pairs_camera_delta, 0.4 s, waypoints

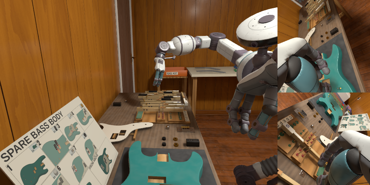R 120 -64 1322, -25 92 29, -9 28 -96, 19, tips 21 38 153, 34 78 155, 9 78 154. L 265 88 476, -25 97 8, 21 13 -97, 20, tips 21 -38 153, 34 -78 154, 9 -78 155. Base. Camera 490, -4 -96 -28

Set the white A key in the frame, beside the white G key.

R: position x=+7 y=+114 z=+30 rotation rx=+0.0 ry=+0.6 rz=+0.0 grip=+1 thumb thumb_x=+0 thumb_y=+0 thumb_z=+0 index index_x=+0 index_y=+0 index_z=+0 middle middle_x=+0 middle_y=+0 middle_z=+0 | L: position x=+0 y=+0 z=+0 grip=+1 thumb thumb_x=+0 thumb_y=+0 thumb_z=+0 index index_x=+0 index_y=+0 index_z=+0 middle middle_x=+0 middle_y=+0 middle_z=+0
